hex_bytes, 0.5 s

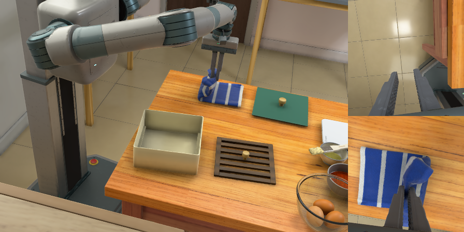R 215 838 1417, -1 100 0, -98 -1 20, 8. L 210 754 1711, 0 100 0, -20 0 -98, 32. Base. Camera 917, 4 59 81, 100 -7 0

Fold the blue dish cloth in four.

7FF53A9F7800800800F87800800800800800800C03800800800
